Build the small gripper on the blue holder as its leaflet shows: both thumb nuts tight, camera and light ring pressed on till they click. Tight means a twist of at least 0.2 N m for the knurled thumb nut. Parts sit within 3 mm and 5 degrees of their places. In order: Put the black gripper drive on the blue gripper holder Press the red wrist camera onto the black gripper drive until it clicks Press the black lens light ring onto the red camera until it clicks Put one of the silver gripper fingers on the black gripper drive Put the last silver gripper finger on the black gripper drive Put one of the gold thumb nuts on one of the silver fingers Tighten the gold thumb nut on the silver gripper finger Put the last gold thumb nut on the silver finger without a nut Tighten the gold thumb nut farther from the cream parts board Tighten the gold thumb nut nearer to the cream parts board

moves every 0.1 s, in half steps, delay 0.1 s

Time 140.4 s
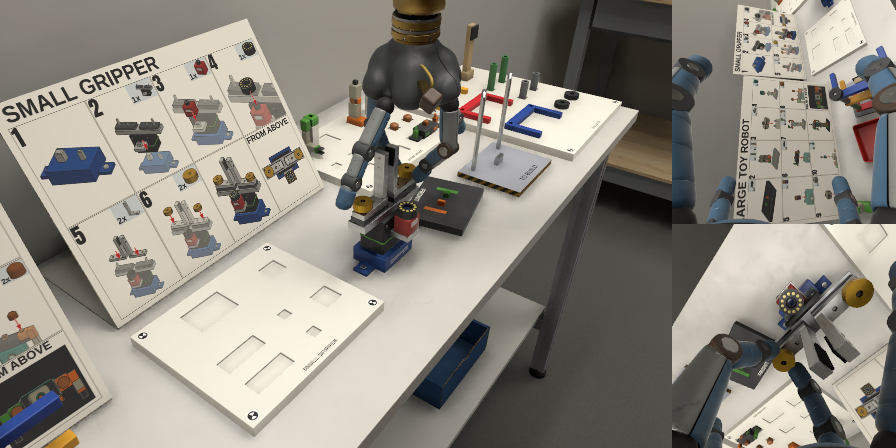C536 R520605432500600500431500573021t500479679i635500666m501520679r366500667e625537441 L410553294510550586596519478195t500610679i610500679m500390679r390500679e479574191

R504500500500592500500i497500502r502500501e498516496
R504498500500592500500
R502498500500586500500
R502500500500552500500e496510496
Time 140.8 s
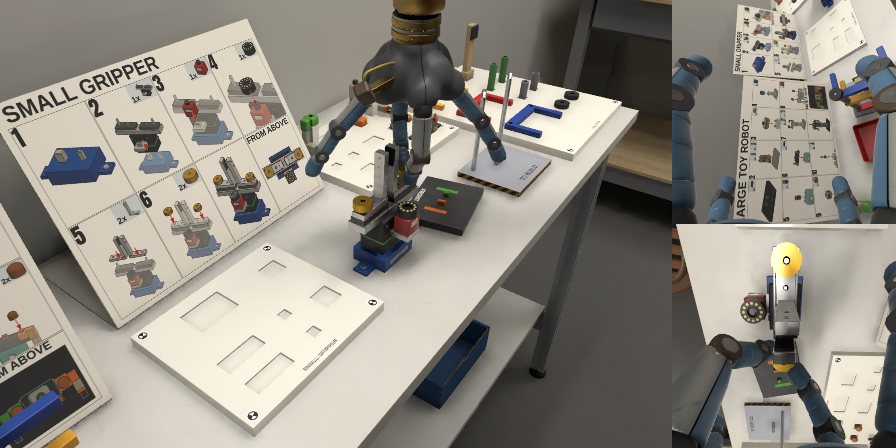C536 R520605432500600500496500600021t500479679i632500668m500520679r368500668e624540441 L409553294510550586596519478195t500610679i610500679m500390679r390500679e479574191

hold
hold
R504498500500500500500
hold
hold
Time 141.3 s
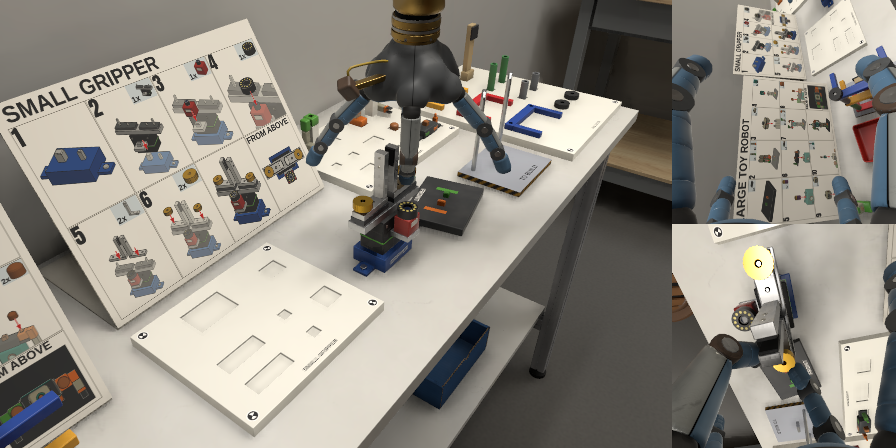C536 R520605432500600500511500599021t500480679i632500668m500520679r369500668e624542440 L410553294510550586596519478195t500610679i610500679m500390679r390500679e479574191

R502498500500460502500t500502499m499497499
R502498500500420502500t500501500m500499500e496486502
R504500500500408500500t500499500m501500500
R504500500500408500500t500499500m502501500e492482503
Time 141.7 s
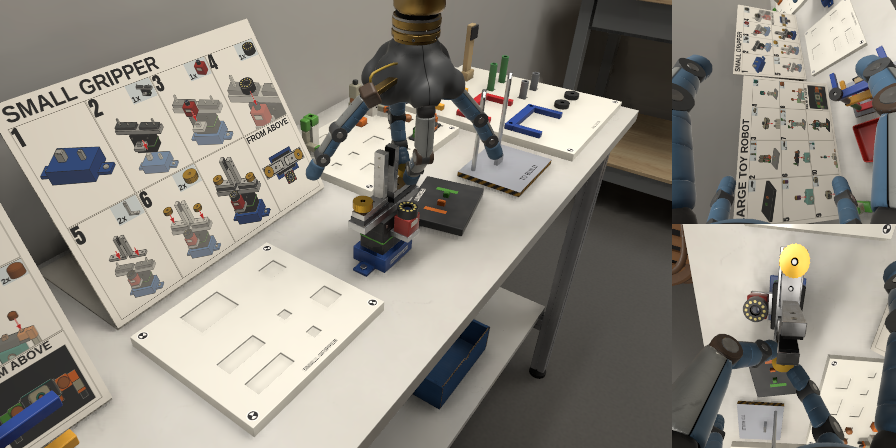C536 R520605432500600500472500596022t500479679i632500668m498520679r368500668e625540441 L410553294510550586596519478195t500610679i610500679m500390679r390500679e479574191

R502498500500408500500t500498500m502502500
R502498502500408500500t500497500m501502499e494482503
R504500500500408500500m500503499
R504498500500408500500i506500496m500503500r494500496e498486502
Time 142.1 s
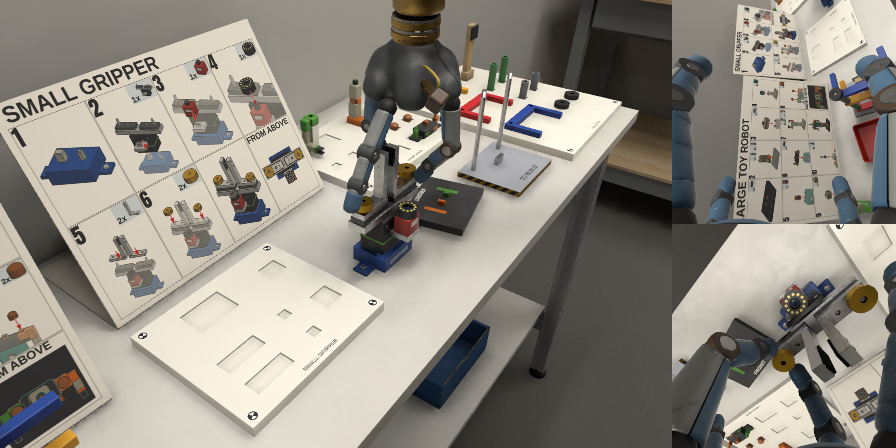C536 R520605432500600500415500553027t500476679i632500668m500523679r368500668e624536442 L409553294510550586596519478195t500610679i610500679m500390679r390500679e479574191

R504498500500408500500t500505500i514500489m500496500r486500489
R502498502500408500500m500496501r487500490e492486501
R502500500500422500500t500506500m500495500
R502498500500488502500t500502499i503500498m500497499r497500498
